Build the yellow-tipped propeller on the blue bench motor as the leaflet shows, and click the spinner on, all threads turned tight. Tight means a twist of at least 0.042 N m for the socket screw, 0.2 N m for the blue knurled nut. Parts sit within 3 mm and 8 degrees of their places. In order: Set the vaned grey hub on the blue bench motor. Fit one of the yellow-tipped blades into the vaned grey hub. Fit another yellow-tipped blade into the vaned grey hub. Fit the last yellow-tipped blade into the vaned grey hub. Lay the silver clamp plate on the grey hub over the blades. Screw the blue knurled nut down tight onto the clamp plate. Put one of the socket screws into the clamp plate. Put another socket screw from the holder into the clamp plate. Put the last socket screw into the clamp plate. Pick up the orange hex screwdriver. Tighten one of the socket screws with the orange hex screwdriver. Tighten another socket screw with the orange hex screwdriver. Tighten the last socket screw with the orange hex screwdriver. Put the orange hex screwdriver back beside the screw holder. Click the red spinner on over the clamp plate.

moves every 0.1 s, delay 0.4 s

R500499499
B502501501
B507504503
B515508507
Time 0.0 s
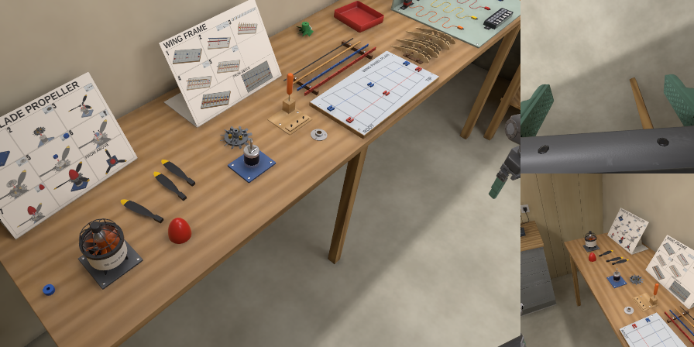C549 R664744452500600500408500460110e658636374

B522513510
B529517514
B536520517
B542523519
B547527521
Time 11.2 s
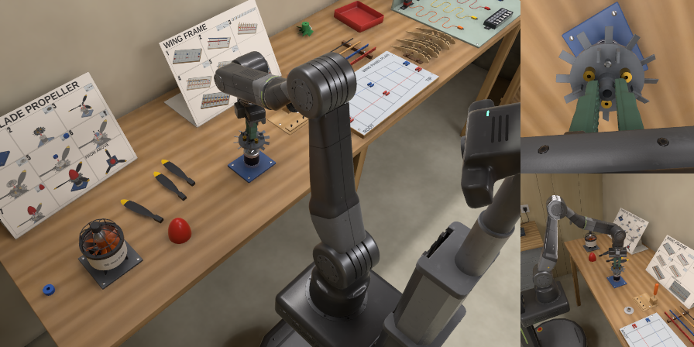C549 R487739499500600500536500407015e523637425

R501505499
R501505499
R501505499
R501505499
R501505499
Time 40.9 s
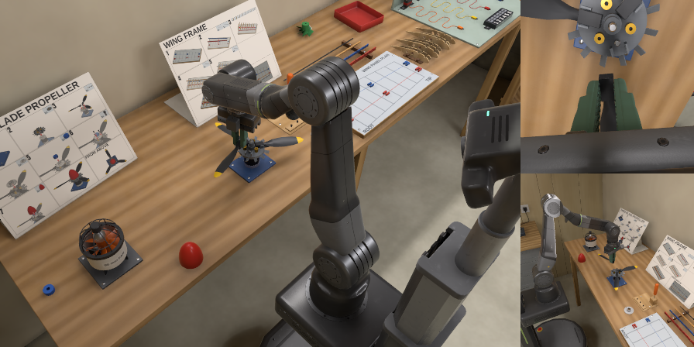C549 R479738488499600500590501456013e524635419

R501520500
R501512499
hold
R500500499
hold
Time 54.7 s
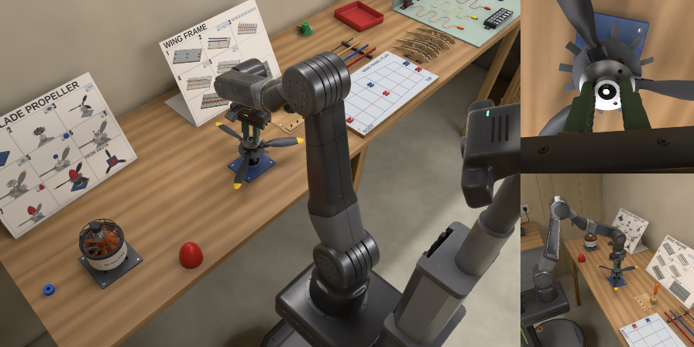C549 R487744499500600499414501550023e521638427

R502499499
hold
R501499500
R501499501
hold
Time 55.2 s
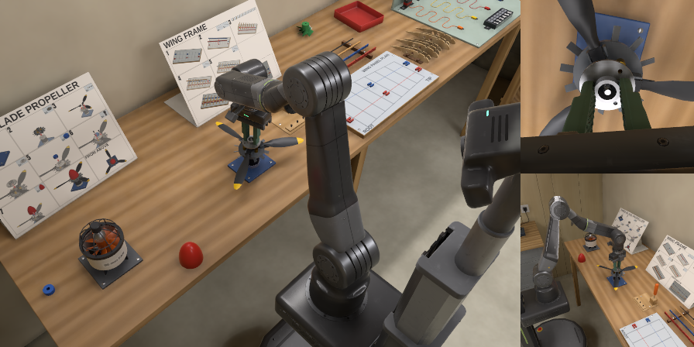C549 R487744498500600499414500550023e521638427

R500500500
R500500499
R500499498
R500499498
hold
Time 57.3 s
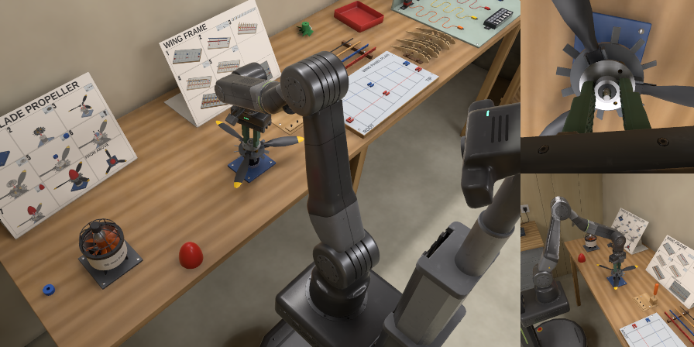C549 R487748499500600499414500550023e520639428

hold
hold
hold
hold
hold
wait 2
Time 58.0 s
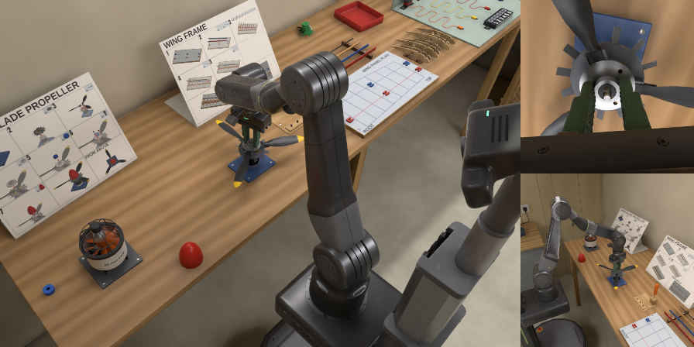C549 R487748499500600499414501550023e520639429

R500490499
R500481499
R498476497501499500500
R495478494501496500504
R485485486500488500500
R475492478500479500500
R463494469500470500500
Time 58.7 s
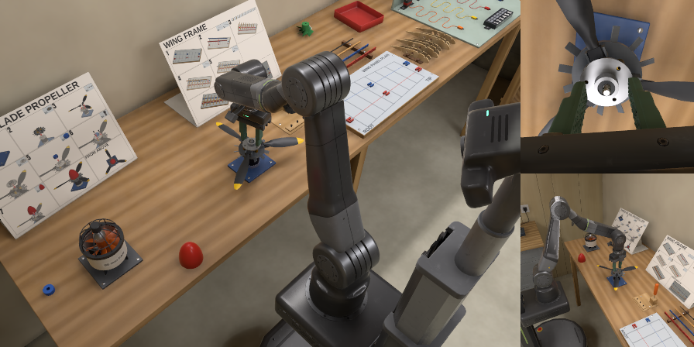C549 R487744499500600499414501550040e521638427

R456494463500464500500
R453493460500462500500
R453493460500462501500
R453493461500462501500
R454493461500462500500
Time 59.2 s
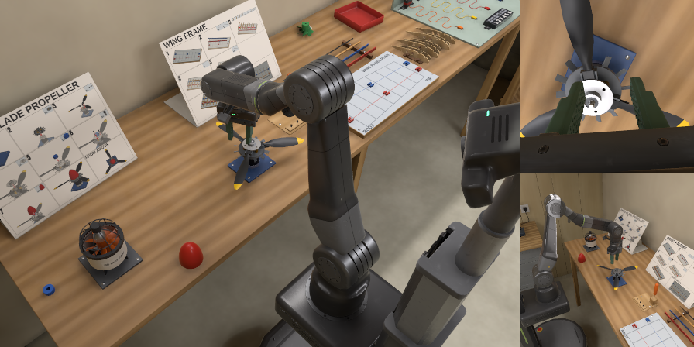C549 R477737490500600500403500523044e521636420

R454493460500462500500
R453494460499462500500
R453494461499462500500
R453493461500462500500
R454493461500461501500
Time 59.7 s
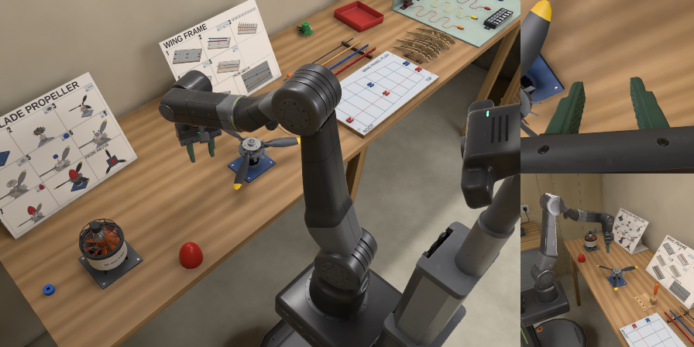C549 R451733469501600501411501454044e514636413

R454493461499461501500
R454494461499462500500
R454494461500462500500
R454493461500462501500
R454493461500462501500
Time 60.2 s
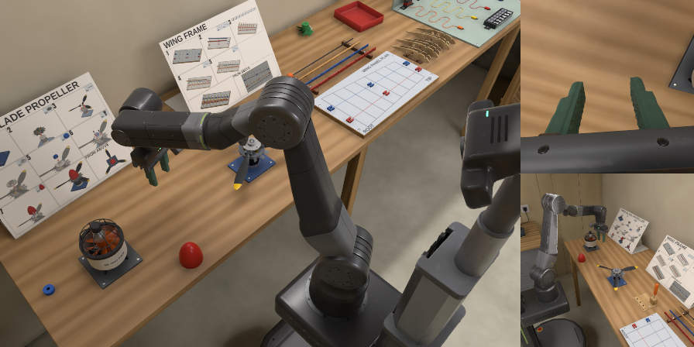C549 R426730447500600501464501407044e503640407

R455496462500463500500
R458499465499465500500
R467499472499472500500
R477499480500480501500
R486500487500486501500
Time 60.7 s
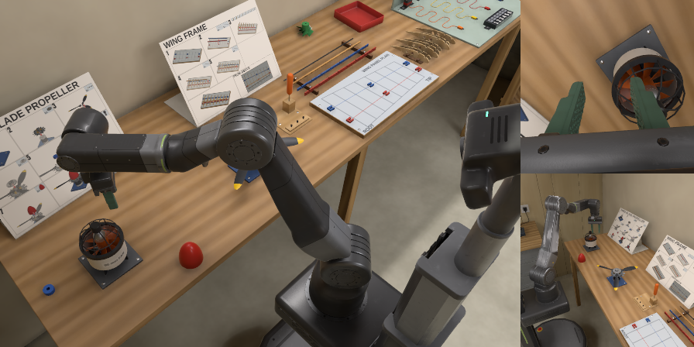C549 R400727426500600501534501406044e487647401

R488503489500489500500
R482512484500485500500
R473524477500478500500
R469536474499475500500
R470544475499474501500
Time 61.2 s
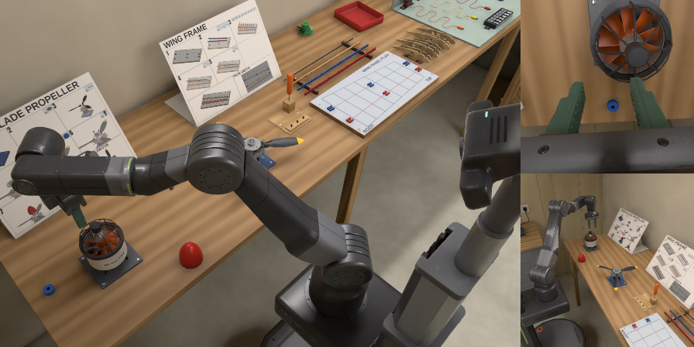C549 R384727412500600501573501432044e474657395

R472547476500476501500
R475544477500478501500
R481533483500484500500
R489520490500490501500
R496508496500495501500
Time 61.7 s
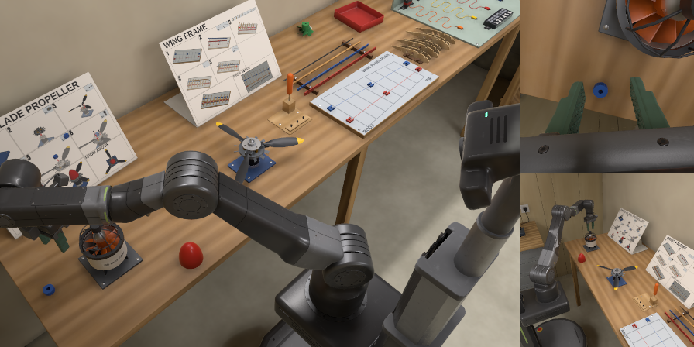C549 R370742401500600500593500465044e461671390

hold
R501499500
hold
hold
hold
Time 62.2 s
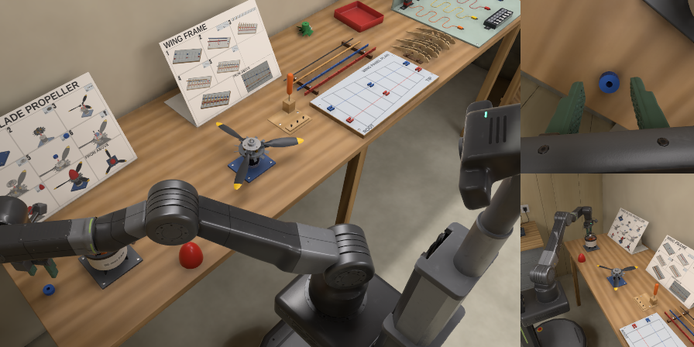C549 R361757393500600501600500490044e452684386

hold
R502498501
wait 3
R501506496
R501514492
R501521489499500500500
R501524489
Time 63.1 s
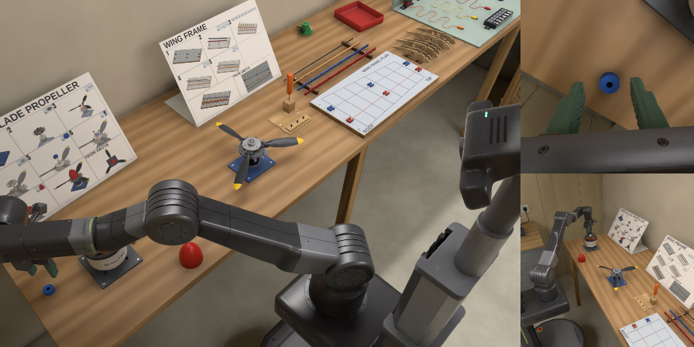C549 R361757393500600501600500490044e452684386

R501522493
R502516497
R502507500
R501501500500500500500
hold
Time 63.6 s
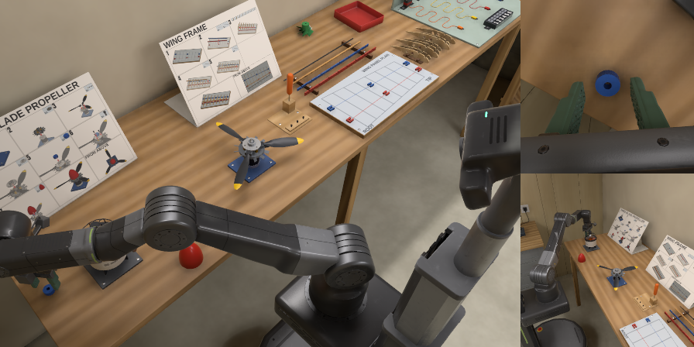C549 R360767389500600500600500490044e451686384

hold
R501498500500500500460
R501498500500500500460
R502499500500500500460
hold
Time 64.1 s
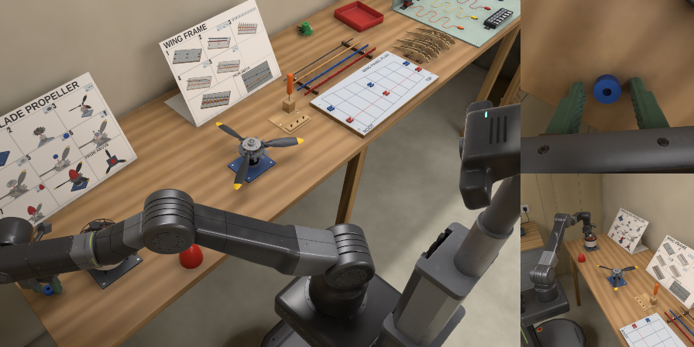C549 R360770388500600500600500490044e450688383

hold
R501499500500500501473
hold
R501499500500500500500
hold
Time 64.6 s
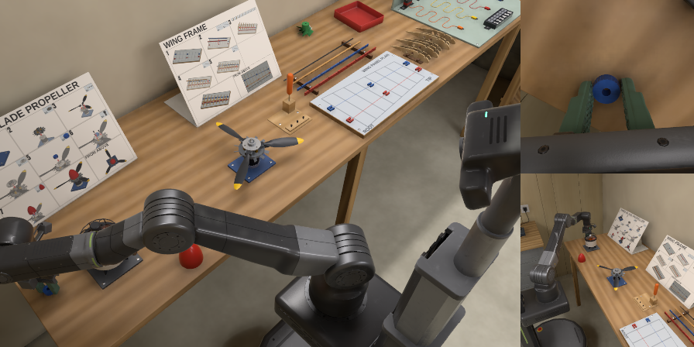C549 R361770388500600500600500490024e450688383

hold
hold
hold
hold
hold
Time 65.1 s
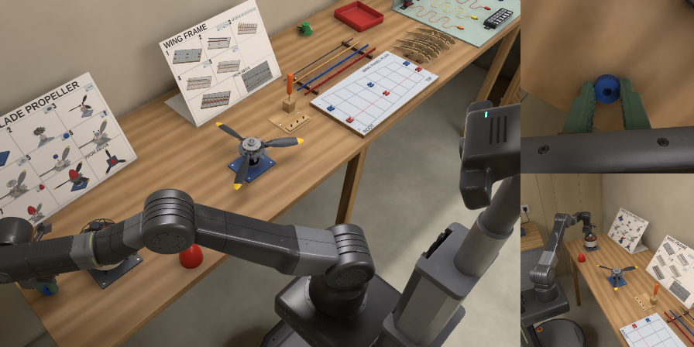C549 R360770388500600500600500490024e450688383

hold
R502491501
R504482502
R510470508500499500500
R518461514500498500500
R524452519500498500500
R527446521500498500500
R529445523500497500500
R530446525500497500500
R534452528500497499500
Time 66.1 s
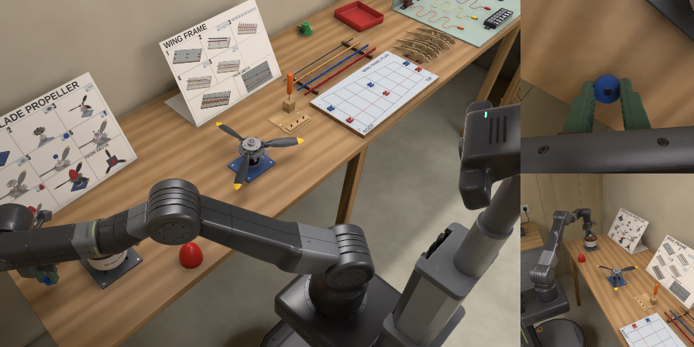C549 R364759392500600500600500491024e455680385

R539460533500496499500
R544475537500495500500
R548489539500495500500
R550499541500496500500
R551503542501495500500
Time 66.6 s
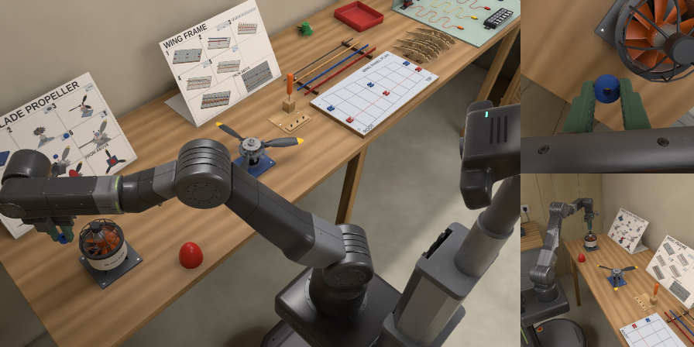C549 R377734403499600500600501496024e471660392

R551505542501495499500
R551505542500495499500
R551506542500495500500
R551506543501495500500
R551505542501495500500
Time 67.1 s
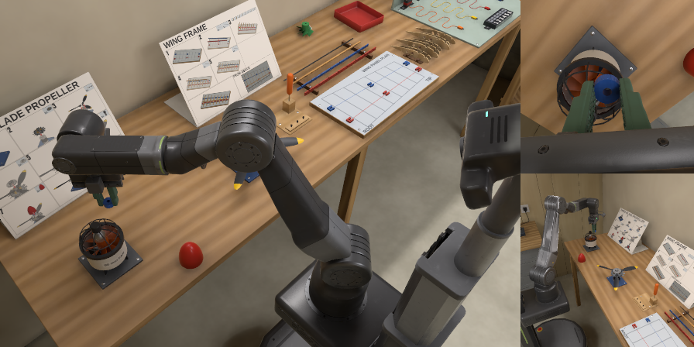C549 R401726424499600499600501504024e491645401

R550505542500495500500
R551505542500495500500
R551506543501495499500
R551506542501495499500
R550506542500495500500
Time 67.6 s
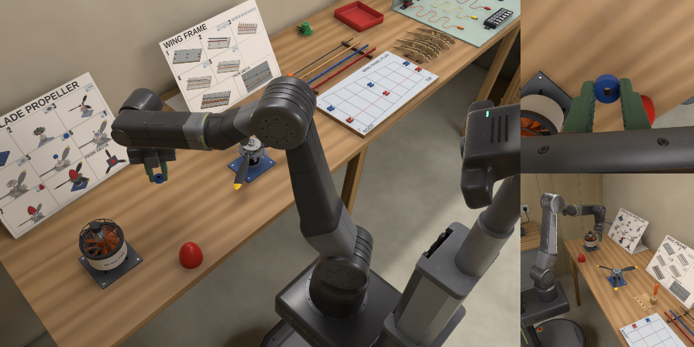C549 R428730447500600500599500514024e507638408

R550505542500495500500
R550506543501495500500
R550506542501495499500
R549506541501495499500
R542505535501496500500
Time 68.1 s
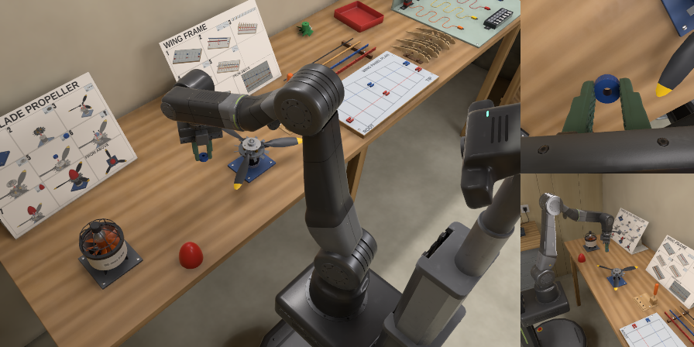C549 R457733472500600499597501524024e517636414

R532505527500497500500
R518507516
R507510507
R502507501
R500502499
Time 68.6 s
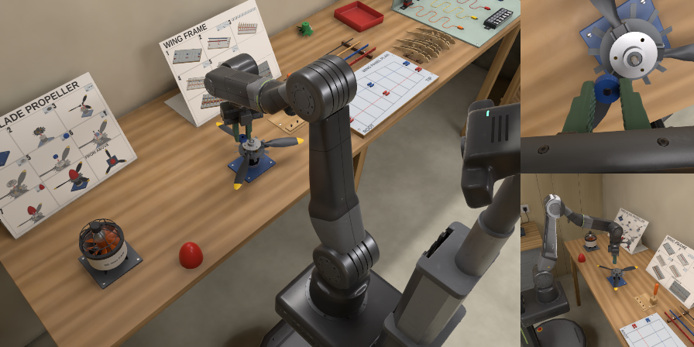C549 R483737494499600499594501533024e523636422

R500499499501500500500
hold
hold
hold
hold
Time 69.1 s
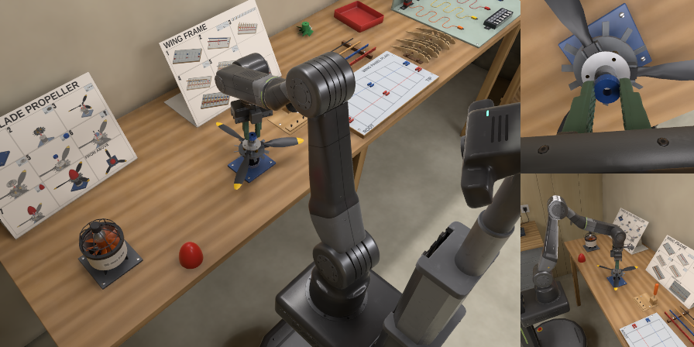C549 R488740499500600499594500534024e522637425

R499500498
hold
hold
hold
R500500499
R500502499
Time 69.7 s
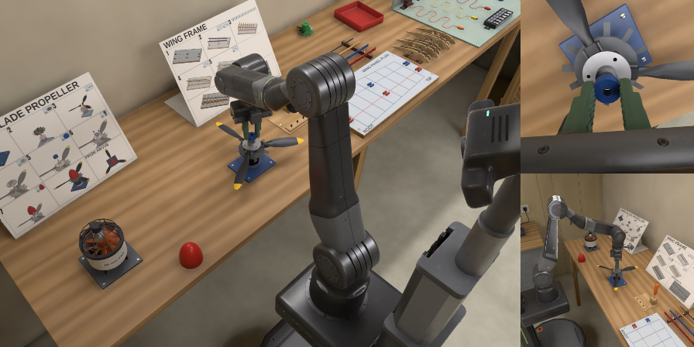C549 R487740498500600500594500534024e522637425

R500504500
R501505500
R501505499
R501505499500499500500
R500506499
R501504499
R501499499
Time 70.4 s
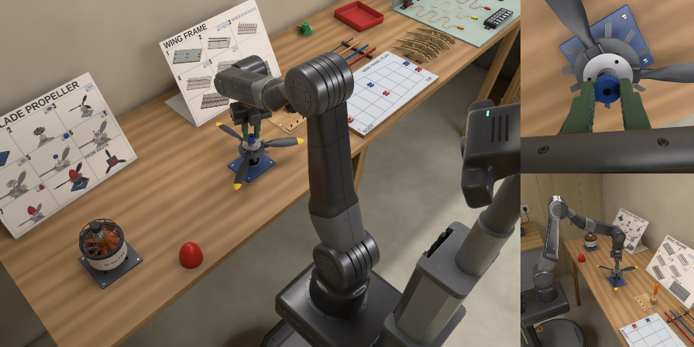C549 R487742498500600500594500534024e522637426

hold
hold
hold
hold
hold
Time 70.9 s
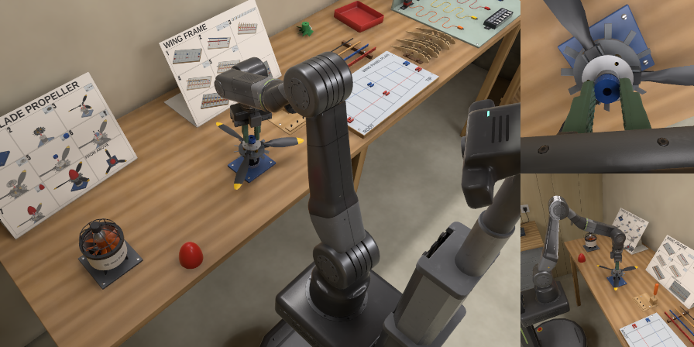C549 R487743499500600500594500535024e521638426

R501499499500525500500
R501500499500549500500
R501500499500558500500
R501500499500559500500
R501500499500560500500
R501500499500560500500
R501500499500559500500
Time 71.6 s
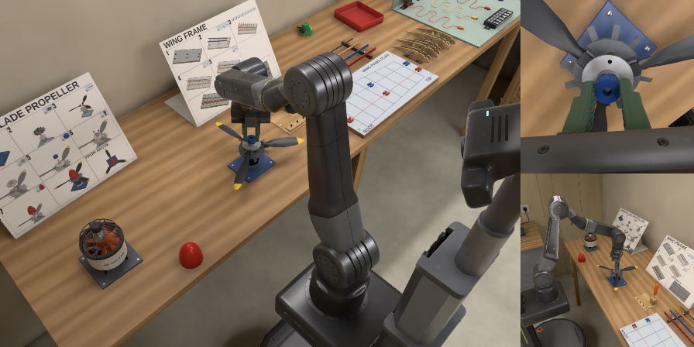C549 R487743499500600500599500490024e521638426

R501500499500559500500
R501500499499560500500
R501500499499560500500
R501500499500559500500
R501500499500559500500
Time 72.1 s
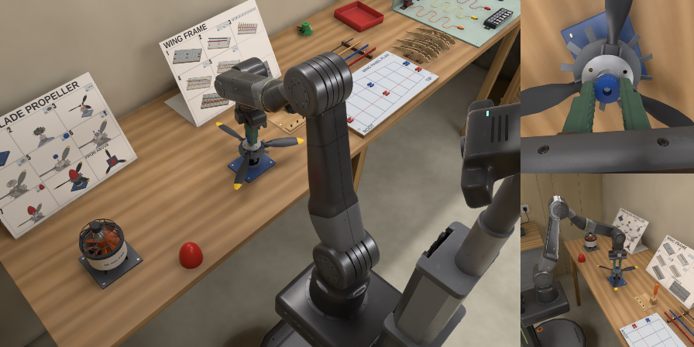C549 R487743499500600500536500407024e521638426

R501500499499560500500
R501500499499560500500
R501500499500559500500
R501500499500559500500
R501500499499560500500
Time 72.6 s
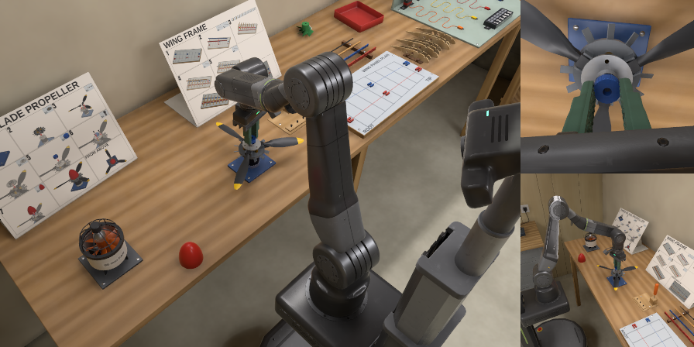C549 R487743499500600500433500425024e521638426

R501500499499560500500
R501500499500559500500
R501500499500559500500
R501500499499560500500
R501500499500560500500
